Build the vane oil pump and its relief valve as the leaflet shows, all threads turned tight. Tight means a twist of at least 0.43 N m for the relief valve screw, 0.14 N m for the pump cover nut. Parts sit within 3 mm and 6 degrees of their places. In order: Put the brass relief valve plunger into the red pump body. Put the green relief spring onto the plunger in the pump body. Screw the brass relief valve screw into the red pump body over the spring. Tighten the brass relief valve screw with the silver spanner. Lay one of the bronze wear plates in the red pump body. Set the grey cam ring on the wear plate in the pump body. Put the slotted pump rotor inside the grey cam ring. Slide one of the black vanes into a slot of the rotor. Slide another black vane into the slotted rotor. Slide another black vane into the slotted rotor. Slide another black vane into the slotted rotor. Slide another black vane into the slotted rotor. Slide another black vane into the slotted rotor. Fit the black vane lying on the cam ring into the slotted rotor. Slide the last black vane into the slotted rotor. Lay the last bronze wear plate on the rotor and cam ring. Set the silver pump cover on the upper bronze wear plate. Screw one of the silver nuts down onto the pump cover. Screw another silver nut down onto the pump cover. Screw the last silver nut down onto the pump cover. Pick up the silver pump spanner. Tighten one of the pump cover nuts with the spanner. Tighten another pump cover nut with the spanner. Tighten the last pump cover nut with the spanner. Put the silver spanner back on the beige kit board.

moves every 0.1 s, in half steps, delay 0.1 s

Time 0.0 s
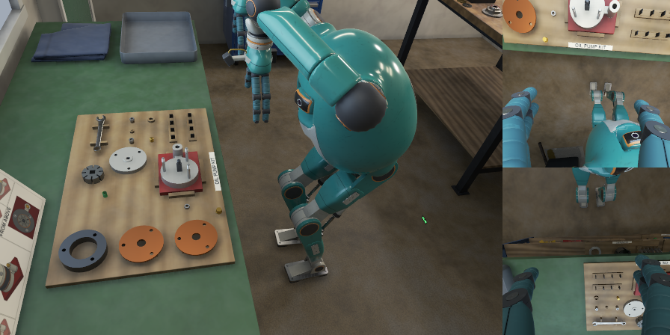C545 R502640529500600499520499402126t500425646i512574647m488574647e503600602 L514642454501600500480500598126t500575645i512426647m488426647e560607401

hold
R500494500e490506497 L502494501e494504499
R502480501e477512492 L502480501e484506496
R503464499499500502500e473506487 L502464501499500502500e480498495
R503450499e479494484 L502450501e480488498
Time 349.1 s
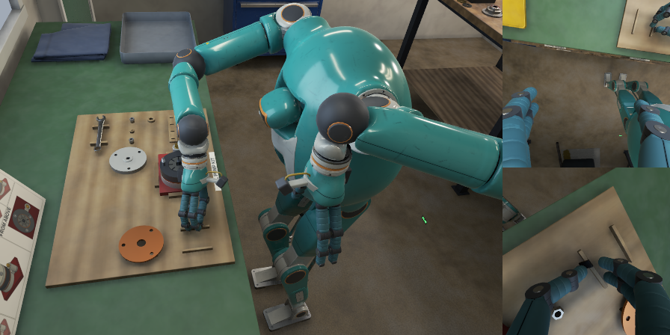C545 R481699402507591460464465413018t500493644i512524646m488531647e467648499 L538641357500600500473500596126t500575645i512426647m488426647e610595344

R500500502498500500500
hold
R500500500498500500500
hold
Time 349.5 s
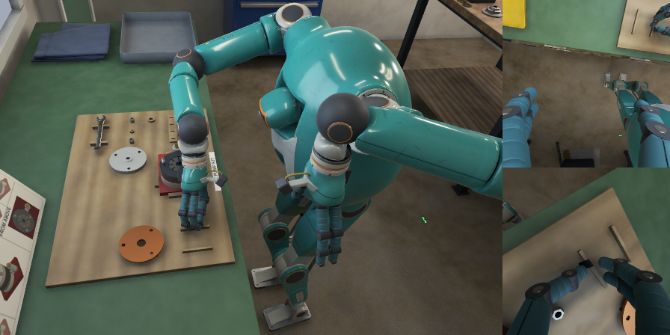C545 R481699402507591459464464414018t500493644i512524646m488531647e467649500 L538641358500600500473500596126t500575645i512426647m488426647e610595344

R500500500498500500500
R500500500496500499500
hold
R500500500498500500500
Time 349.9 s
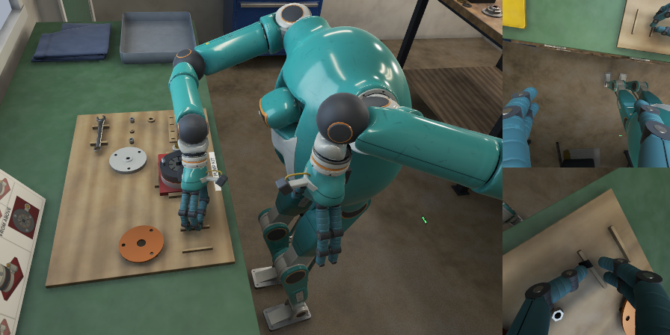C545 R481699402507590457464462415017t500493644i512524646m488531647e467649501 L538641357500600500473500596126t500575645i512426647m488426647e610595344

R500500500498500500500
R500500502498500500500
R500500502498500500500
R500500500498500500500
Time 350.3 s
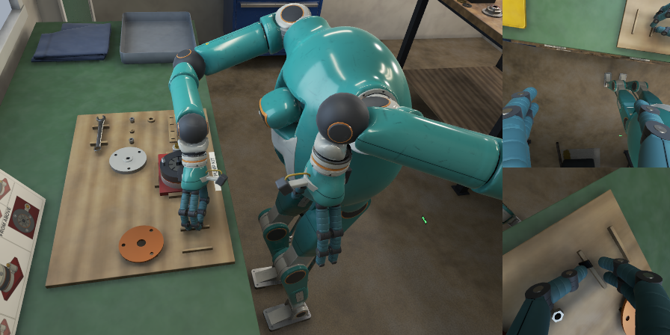C545 R481699402507589456464461415017t500493644i512524646m488531647e467650502 L538641357500600500473500596126t500575645i512426647m488426647e610595344

R500500500498500500500
R500500500496500499500
hold
hold
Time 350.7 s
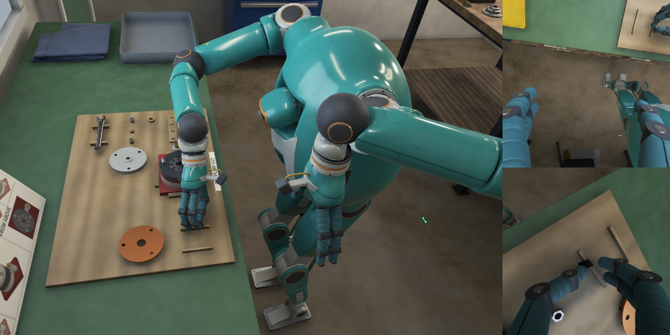C545 R481699402508588454464459416017t500493644i512524646m488531647e467651503 L538641357500600500473500596126t500575645i512426647m488426647e610595344

R500500500498500500500
hold
R500500500498500500500
R500500500496500499500
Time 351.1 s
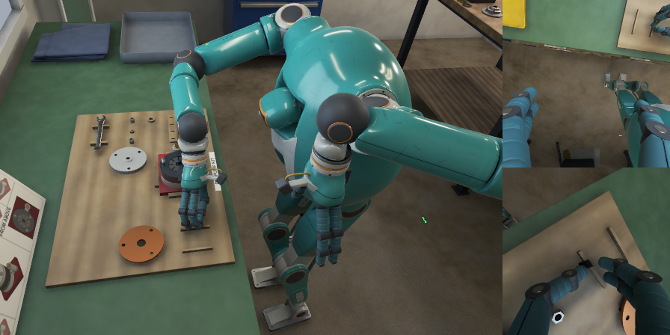C545 R481699402508588453464458417017t500493644i512524646m488531647e467651504 L538641358500600500473500596126t500575645i512426647m488426647e610595344

hold
hold
hold
hold
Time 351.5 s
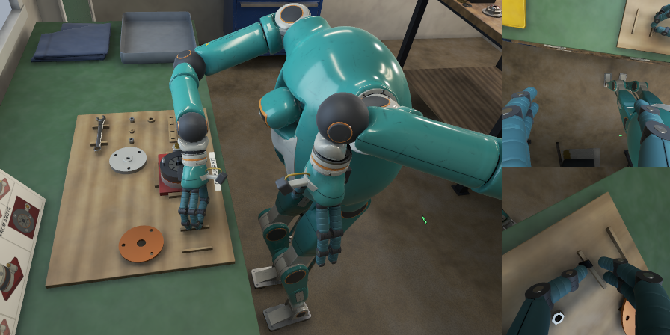C545 R481699402508587451464457417017t500493644i512524646m488531647e467652504 L538641358500600500473500596126t500575645i512426647m488426647e610595344

hold
R500500500504500501500
R500500500506500501500
R500498498506500501500
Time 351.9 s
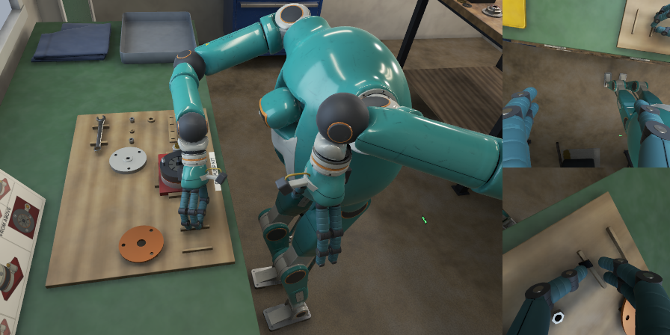C545 R481699402508588453464458417017t500493644i512524646m488531647e467651503 L538641358500600500473500596126t500575645i512426647m488426647e610595344

R500500498506500501500
R500500498506500501500
R500500500506500501500
R500500500506500501500
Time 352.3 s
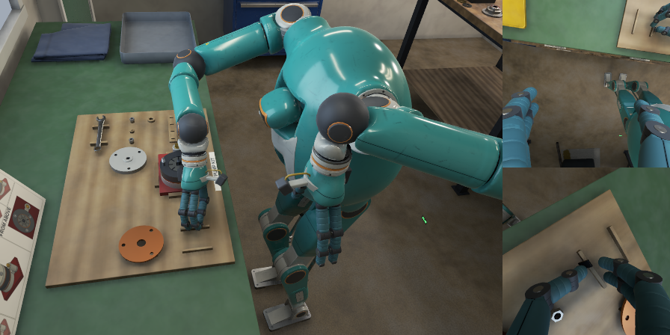C545 R481699402507590456464462415017t500493644i512524646m488531647e467649501 L538641358500600500473500596126t500575645i512426647m488426647e610595344

R500500498506500501500
R500500498506500501500
R500500500506500501500
R502500500506500501500
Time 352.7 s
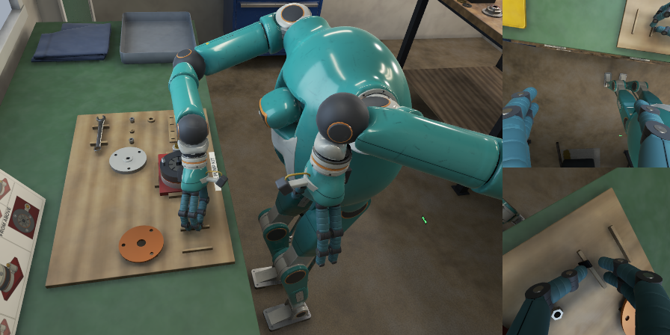C545 R481699402507592460464465413017t500493644i512524646m488531647e468648498 L538641357500600500473500596126t500575645i512426647m488426647e610595344

R502500498506500501500
R500500498506500501500
R500502500506500501500
R500502500506500501500
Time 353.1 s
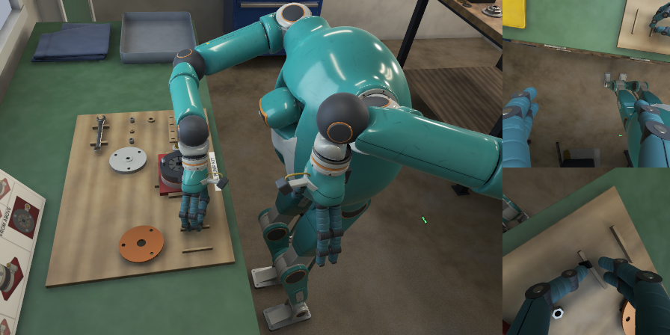C545 R481699402506593465464469412017t500493644i512524646m488531647e468646496 L538641357500600500473500596126t500575645i512426647m488426647e610595344

hold
hold
hold
R500498498504500501500
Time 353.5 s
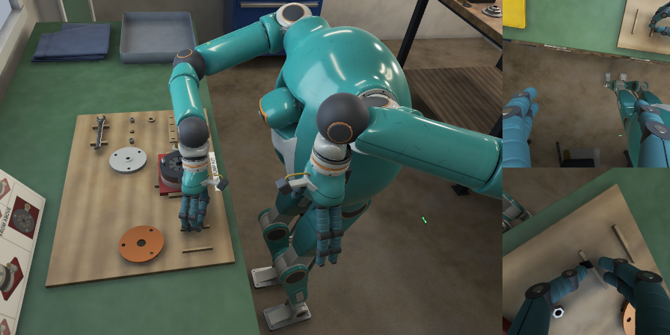C545 R481700402506594467465471411017t500493644i512524646m488531647e468646495 L538641357500600500473500596126t500575645i512426647m488426647e610595344

R500498498506500501500
R500500498506500501500
R500502498506500501500
R500500498508500501500
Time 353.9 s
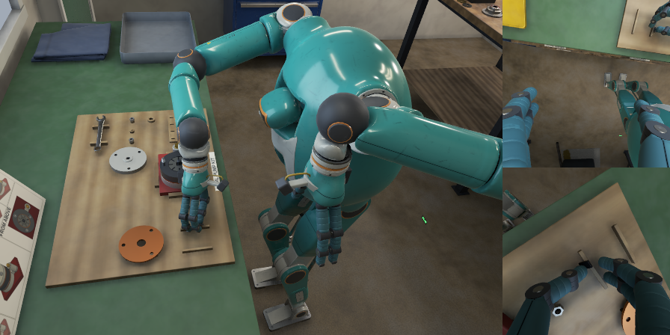C545 R481699401505595470465474410017t500493644i512524646m488531647e469645492 L538641357500600500473500596126t500575645i512426647m488426647e610595344

R500500498508500501500
hold
R500500500
hold
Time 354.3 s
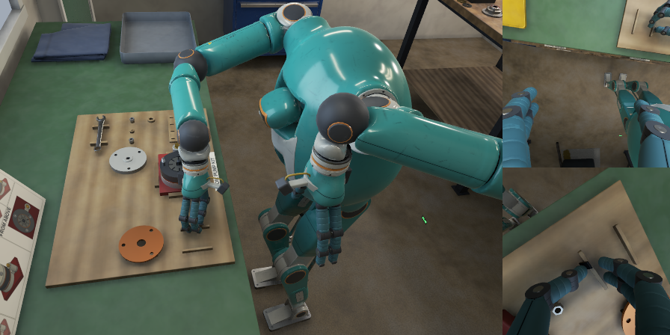C545 R481699401505596474465477409017t500493644i512524646m488531647e470644490 L538641357500600500473500596126t500575645i512426647m488426647e610595344

hold
Ri500489500
hold
Ri500489500
Ri500493500
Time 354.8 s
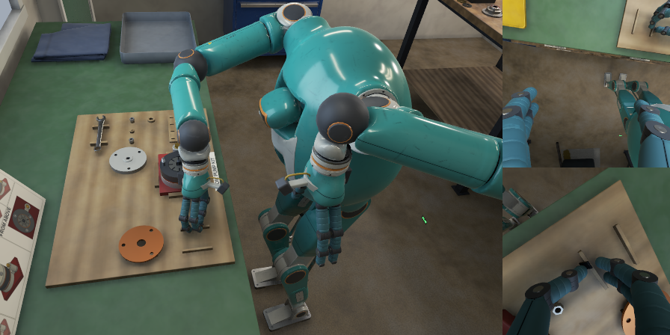C545 R481699401505596474465477409013t500493644i512516647m488531647e470644490 L538641357500600500473500596126t500575645i512426647m488426647e610595344

hold
Ri500498500
hold
hold
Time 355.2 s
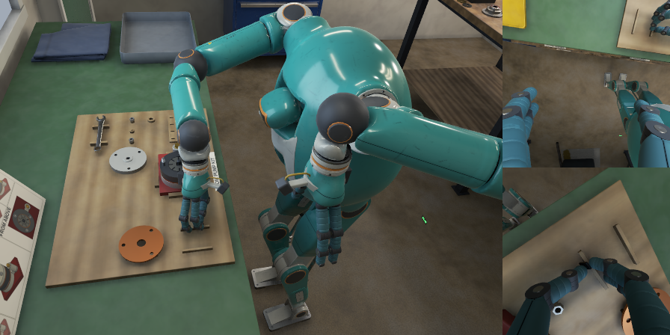C545 R481699401505596474465477409011t500493644i512512647m488531647e470644490 L538641357500600500473500596126t500575645i512426647m488426647e610595344

Rt500500501
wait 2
R500500502
R500498502t500500499
R500498502
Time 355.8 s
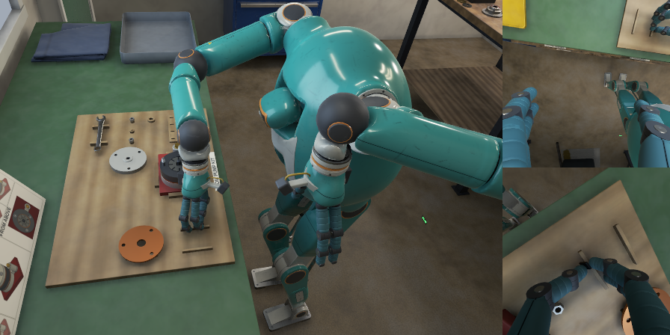C545 R481699402505596474465477409011t500493645i512512647m488531647e469644491 L538641357500600500473500596126t500575645i512426647m488426647e610595344

R500498502t500500498
R499498504t500500499
R499500504t500500501
R499500506t500500501e495492503
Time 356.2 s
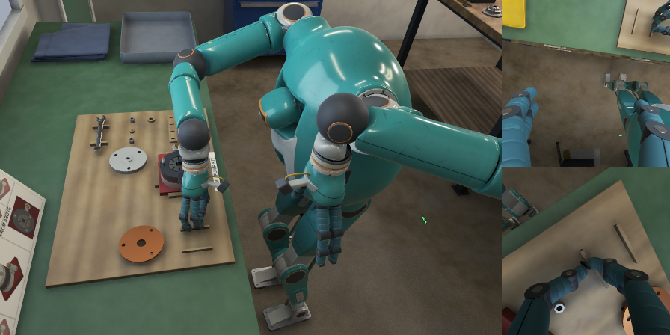C545 R481699402505596474465477409011t500493644i512512647m488531647e469644491 L538641357500600500473500596126t500575645i512426647m488426647e610595344

Ri500498499
R497500506i500496499
R497500506i500494497
Ri500491496
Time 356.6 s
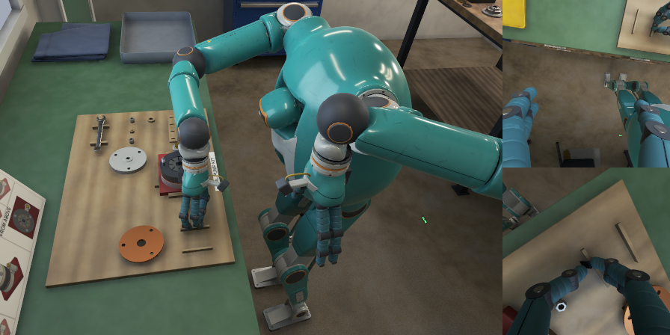C545 R481699403505596474465477409013t500493645i512514648m488531647e468643492 L538641357500600500473500596126t500575645i512426647m488426647e610595344

Ri500488495
Ri500485493
Ri500483492
Ri500499497
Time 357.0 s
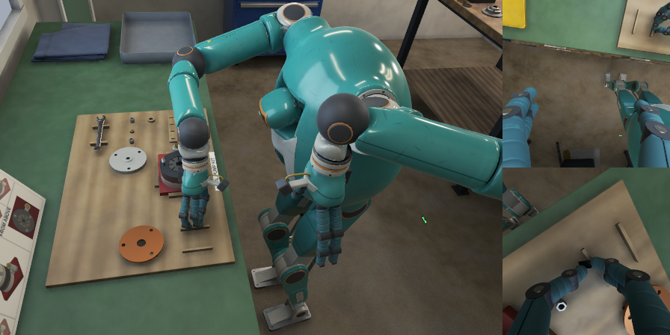C545 R481699403505596474465477409012t500493645i512514647m488531647e468643492 L538641357500600500473500596126t500575645i512426647m488426647e610595344

Ri500507498
R499500506i500509498
Ri500513501
Ri500508501
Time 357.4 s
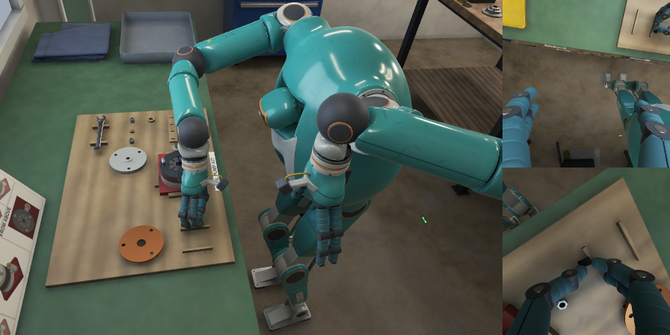C545 R481699403505596474465477409015t500493645i512519645m488531647e468643492 L538641358500600500473500596126t500575645i512426647m488426647e610595344

Ri500504501
Ri500500501
hold
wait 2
R500500502496500499500
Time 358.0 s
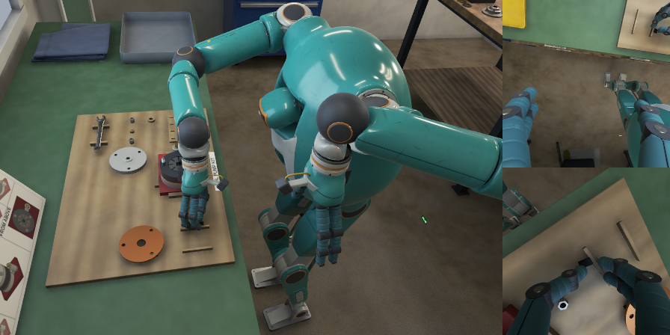C545 R481699403505596474465477409018t500493645i512524647m488531647e468643492 L538641358500600500473500596126t500575645i512426647m488426647e610595344

R499500506490500498500
R499500508488500498500
R497502506490500498500
hold
